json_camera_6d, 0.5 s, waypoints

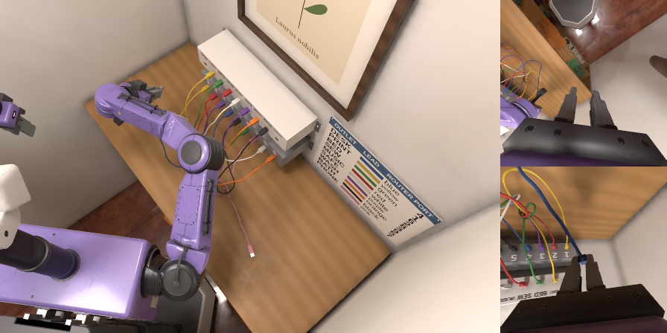R -310 -243 1186, 36 -30 88, -86 -47 19, 14. L -567 -94 907, 1 24 97, -99 -12 4, 27. Base. Camera 1220, 1 -40 -91
{"right": {"position": [-0.310, -0.243, 1.186], "rotation": [-0.356, 0.831, 0.426, -0.862, -0.468, 0.193], "gripper": 0.014}, "left": {"position": [-0.567, -0.094, 0.907], "rotation": [-0.125, 0.963, -0.240, -0.992, -0.119, 0.039], "gripper": 0.027}, "base": [0.000, 0.000, 0.000]}

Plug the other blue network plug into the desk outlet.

{"right": {"position": [-0.211, -0.314, 1.183], "rotation": [-0.528, 0.692, 0.492, -0.644, -0.704, 0.300], "gripper": 0.000}, "left": {"position": [-0.567, -0.094, 0.907], "rotation": [-0.125, 0.963, -0.241, -0.992, -0.119, 0.040], "gripper": 0.027}, "base": [0.000, 0.000, 0.000]}
